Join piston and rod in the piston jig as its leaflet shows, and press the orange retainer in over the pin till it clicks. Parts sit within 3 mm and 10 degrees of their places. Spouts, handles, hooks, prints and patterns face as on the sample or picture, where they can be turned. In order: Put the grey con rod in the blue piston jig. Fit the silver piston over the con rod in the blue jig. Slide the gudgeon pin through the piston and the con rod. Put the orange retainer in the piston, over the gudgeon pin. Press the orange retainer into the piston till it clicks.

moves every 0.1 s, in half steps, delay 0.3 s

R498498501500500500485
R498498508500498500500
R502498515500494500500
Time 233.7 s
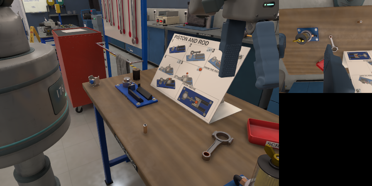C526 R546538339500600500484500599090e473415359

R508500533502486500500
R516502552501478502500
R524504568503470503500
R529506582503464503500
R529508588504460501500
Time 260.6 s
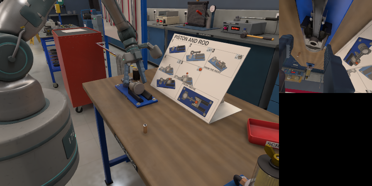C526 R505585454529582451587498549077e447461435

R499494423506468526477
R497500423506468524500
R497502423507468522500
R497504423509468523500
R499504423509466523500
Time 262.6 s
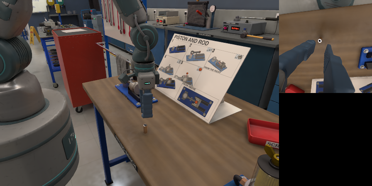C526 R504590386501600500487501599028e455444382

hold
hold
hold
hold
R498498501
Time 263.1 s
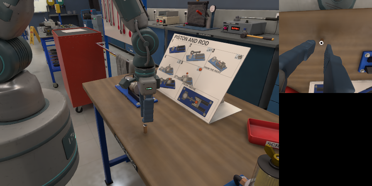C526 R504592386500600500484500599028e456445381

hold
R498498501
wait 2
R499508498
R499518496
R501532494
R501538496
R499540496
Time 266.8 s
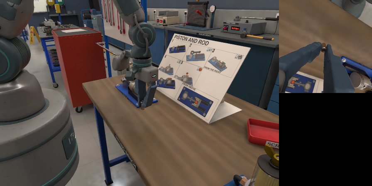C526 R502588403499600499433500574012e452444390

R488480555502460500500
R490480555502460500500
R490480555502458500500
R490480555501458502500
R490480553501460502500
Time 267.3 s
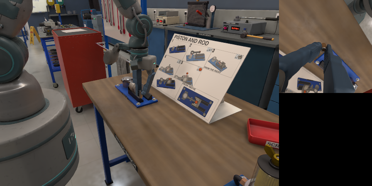C526 R499583417499600499411499546012e448442396

R490480555502460500500
R488480555502460500500
R488478555502460500500
R488480553501460502500
R490482555501460502500
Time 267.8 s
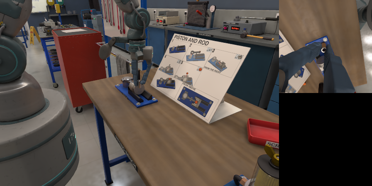C526 R497579432498600499401498511012e444442401

R490484555501460502500
R490486555502460500500
R489490551502462500500
R490496545502466500500
R493504535502472500500
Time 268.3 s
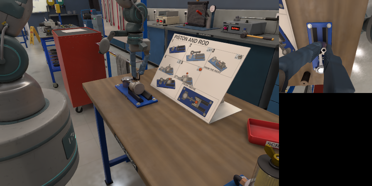C526 R495575446497600498403497475012e443443407

R494510523502480500500
R495512513502488500500
R497510505500492500500
R498504500500496500500
hold
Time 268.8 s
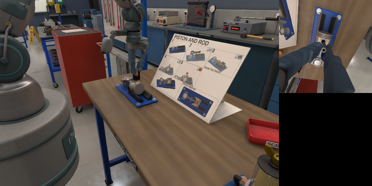C526 R493576454497600498411497455012e443445411

hold
R499498498
hold
hold
hold
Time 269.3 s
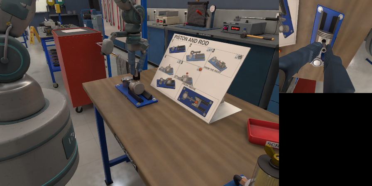C526 R493577455497600498412497453012e444446412

R499496496
hold
hold
hold
R499506498
R499518498500500502500
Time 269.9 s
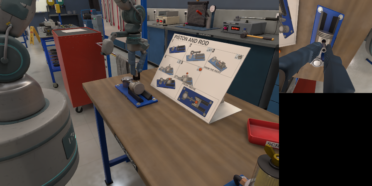C526 R493577455497600498412497453012e444446412

R497528497
R498528500500500502500
R496524499
R496518499
R497514497500500500500
R499512498
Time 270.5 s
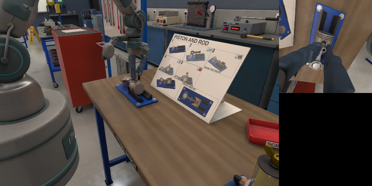C526 R493582455496600498412495453012e447448414

R500510498
R499508498
R499504498
hold
hold
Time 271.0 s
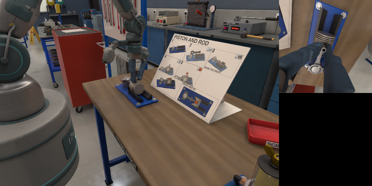C526 R493587455495600497412495453012e449450416

hold
R499496498500500500516
hold
hold
R499498498
hold
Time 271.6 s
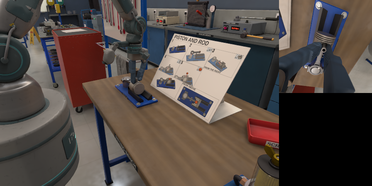C526 R493588455495600497412495453013e449450417

hold
R497492497
R495484497
R495474497
R497466497
R499466498
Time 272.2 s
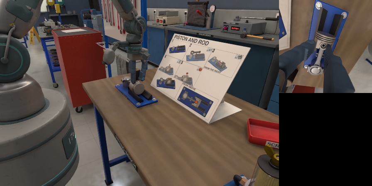C526 R493587455495600497412495453029e449450416

R499474498
R499486498
hold
R499496498
hold
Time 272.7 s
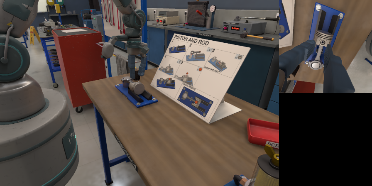C526 R492581454495600497412495453029e446447414

hold
R499490498500498500500
R500482500498492500500
R504470509498484500500
R509466521498474500500
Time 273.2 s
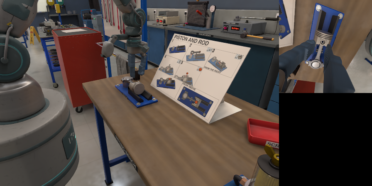C526 R492580454495600497412495453029e446447413

R517472539496466501500
R526482552496462501500
R528494561495460503500
R525496562495460503500
R515494564495460503500
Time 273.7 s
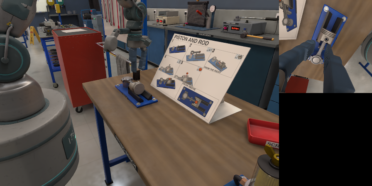C526 R495574460496600494423493436029e445448417

R506490564496460501500
R502490565495460503500
R504490563495460503500
R515490564495460503500
R523492564497460505500
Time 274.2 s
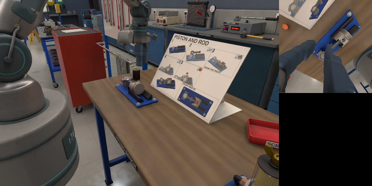C526 R500573477497599487451487414029e449457428

R531496566497464505500
R537504565497470503500
R551526560498482501500
R562550549500492500500
R561572526
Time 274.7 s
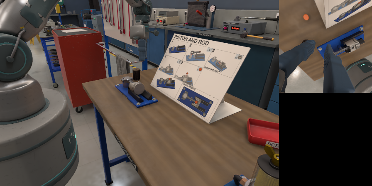C526 R505571494497598481483481403029e453470440

R550578505
R533570492
R521556491
R509538496
R503524497
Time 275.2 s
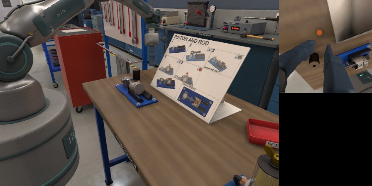C526 R518585503497598480489480403029e462488447

R499510498
hold
hold
hold
R499504498
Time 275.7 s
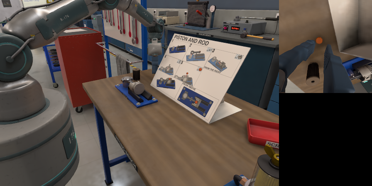C526 R521595502498598481489481403029e465494448

R500514498
R500528500
R500534500
R498536500
R500528500
R500516500
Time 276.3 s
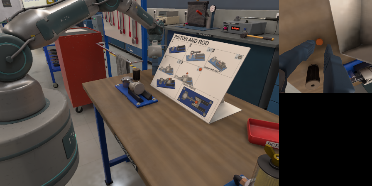C526 R521599502498598481489481403029e466497449

R498508501
R498502500
hold
R499498498500500500486
hold
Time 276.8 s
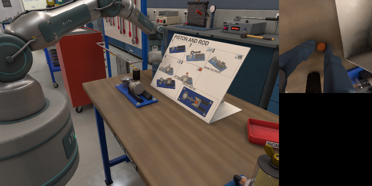C526 R522605503498598481489481403028e466501450

hold
hold
hold
R497498497502500500492
hold
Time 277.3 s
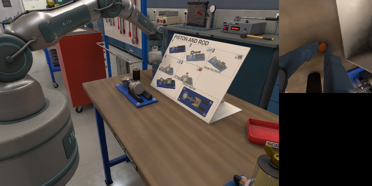C526 R522605503498598481489481403020e466501450

hold
hold
R499486498
R499472498
R494448499
R486428498
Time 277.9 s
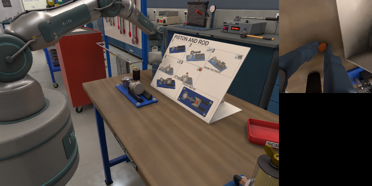C526 R522605503498598481489481402019e466500450

R473406499
R464396497
R456390495
R453394490498502500500
R448410476498510501500
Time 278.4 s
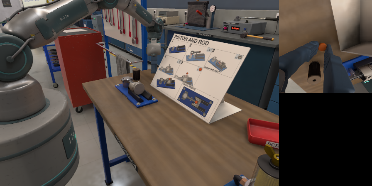C526 R518589503498598482489482402019e461487447

R448432460500518502500
R453466442501528502500
R462494432502536500500
R467516429500540500500
R470524430500540502500
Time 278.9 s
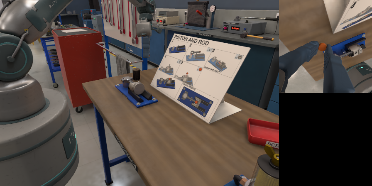C526 R507569499497598481482481403019e454471441

R470526430500540502500
R473522429500538502500
R471514428500538502500
R473506427500540502500
R476498426498540501500
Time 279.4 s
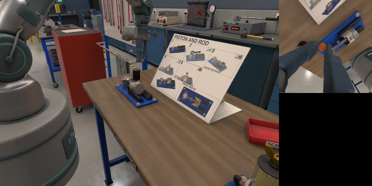C526 R499573480490598485449482416019e450458429

R480496425498538501500
R485498430497534503500
R487506439497532503500
R491516456497526503500
R493522471498520501500
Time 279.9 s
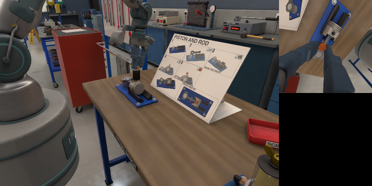C526 R493574464485598488425481436019e449452420

R498520485498512500500
R496514493498506500500
R497506497
hold
hold
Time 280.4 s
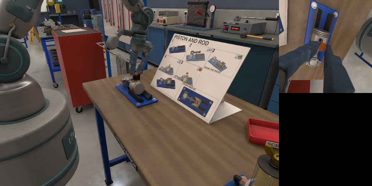C526 R492579454481598490414479454019e450451416

R500506498
R500514498
R500524498502500499500
R500526498
R499524498500500498500
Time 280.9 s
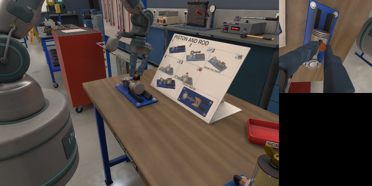C526 R492581454481598490414478454019e452452417

R499516498500500498500
R498510500
R497506497500500498510
R497502497500500500507
hold
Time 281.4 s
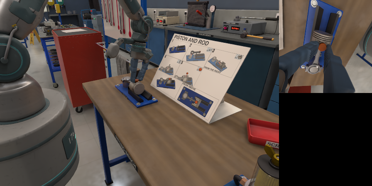C526 R492587454482598491413480454019e453454419

hold
hold
hold
hold
hold
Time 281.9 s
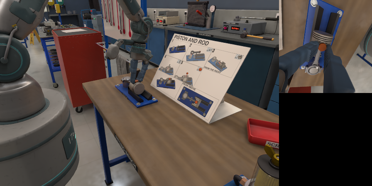C526 R492588454482598490413480454025e454454419

hold
R497492495500500498500
R499488496503500495500
R501482496507500489500
R504480499508500484500
R508486502509500482500
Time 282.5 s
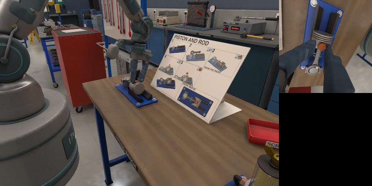C526 R492587454483598491413481454027e453453418

R513492505508500484500
R515498506508500485500
R513498505507500489500
R507504504504500493500
R506508501
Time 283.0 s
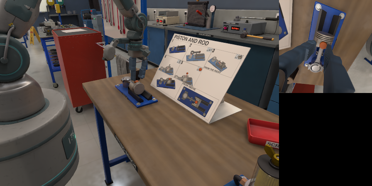C526 R494584455496600498412495453027e448449415

R502512499
R500510498
R499512498
R499514498
R499516498
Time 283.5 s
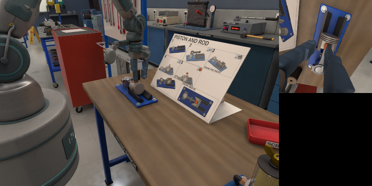C526 R496586456500600500412500453027e448449416

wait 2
R499508498
R499498498502500500534
R499478498
R497458497500500498500
R489440493
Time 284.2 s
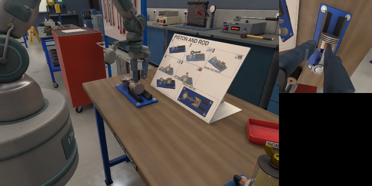C526 R496586456500600500412500453027e449450416

R484436490
R483440487
R484448490
R485458492
R489466493
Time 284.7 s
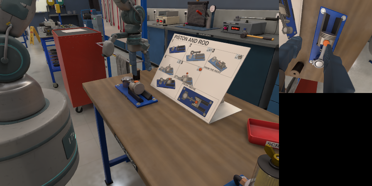C526 R495576455501600500412501453061e443445411

R491476494
R495484497
R497492497
hold
hold
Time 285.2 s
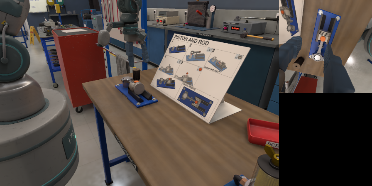C526 R492566453501600500412501453061e437440406

hold
hold
hold
hold
hold
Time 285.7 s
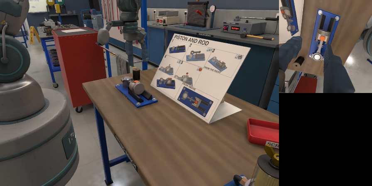C526 R492566453500600500412500453061e436440406

hold
hold
hold
hold
hold
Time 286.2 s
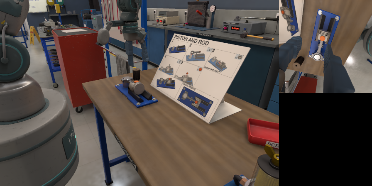C526 R492566453500600500412500453061e436440406

done
